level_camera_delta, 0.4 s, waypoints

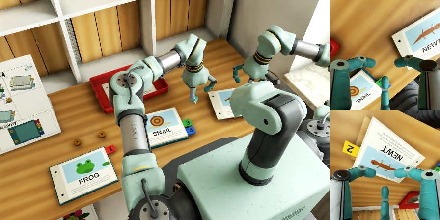R 303 892 837, -21 98 2, -95 -20 -22, 45, tips 0 -31 132, 26 16 132, -26 15 132. L 126 893 810, 16 98 9, 96 -18 19, 46, tips 0 31 133, 27 -15 132, -27 -15 133. Base. Camera 977, 0 78 63, 100 0 0

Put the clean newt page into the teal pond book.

R562522486492502498499t500500500i500500500m500500500 L560523489494502498501t500500500i500500501m500500500 B501499501
